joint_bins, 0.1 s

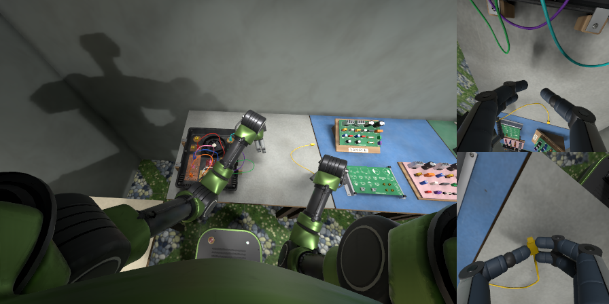R joints 24 -6 121 -18 -76 -155, 431 -414 68, 4 -4 -100, -64 77 -5, 6, tips 0 -12 128, 12 12 131, -12 10 130. L joints -33 25 91 -7 -82 -137, 557 -132 128, -12 -32 -94, 99 6 -15, 28, tips 0 21 146, 12 -16 146, -12 -31 146. Torso joints 611. Base. Camera 101 3 802, 52 3 -85, 6 -100 0

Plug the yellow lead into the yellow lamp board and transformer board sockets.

125 135 134 125 123 126 0 128 128 128 128 128 128 128 128 128 127 128 128 126 128 130 57 128 128 128 128 128 128 128 128 128 128 128 128 128
